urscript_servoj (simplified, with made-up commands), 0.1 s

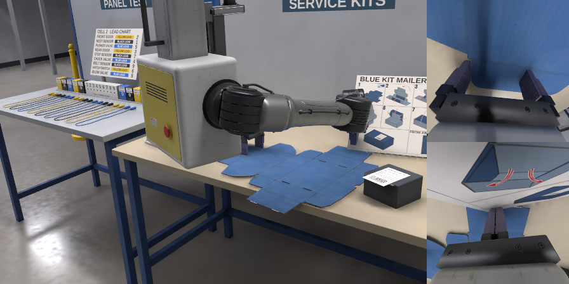R joints 78 4 -87 52 75 -71 18, 681 6 849, 20 12 -97, 51 -86 0, 0. L joints 74 60 -98 126 72 -77 -2, 379 257 814, -4 -2 -100, -94 -34 4, 94. Torso joints 279. Base. Camera -487 -1093 1416, 43 84 -33, 88 -48 -7
right: servoj([1.3547, 0.0731, -1.5216, 0.9065, 1.3051, -1.2380, 0.3161])
right: rq_move(255)
left: servoj([1.2860, 1.0519, -1.7179, 2.1962, 1.2573, -1.3421, -0.0413])
left: rq_move(0)
set_torso([0.279])
set_base([0.000, 0.000, 0.0000])

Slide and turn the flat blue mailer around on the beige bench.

right: servoj([1.3429, 0.0318, -1.5203, 0.8397, 1.3029, -1.2110, 0.2906])
right: rq_move(241)
left: servoj([1.2821, 1.0696, -1.7178, 2.2035, 1.2820, -1.3420, -0.0311])
set_torso([0.278])
set_base([0.000, 0.000, 0.0004])
